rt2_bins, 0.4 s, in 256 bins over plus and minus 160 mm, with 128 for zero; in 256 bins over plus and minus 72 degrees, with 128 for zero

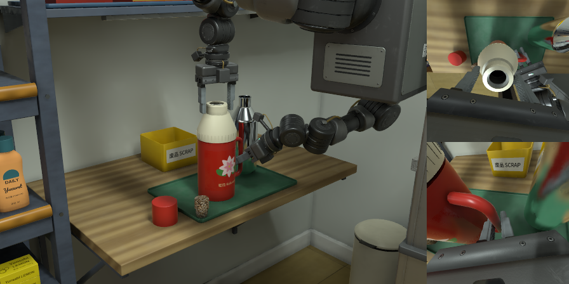R 500 -49 82, 78 25 -58, 31 -95 0, 13. L 498 44 271, 1 0 -100, -34 -94 0, 76. Base. Camera -328 975 588, 63 -70 -32, -74 -67 0

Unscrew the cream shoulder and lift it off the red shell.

0 128 128 128 128 128 128 255 128 128 128 128 128 57 79 128 128 128
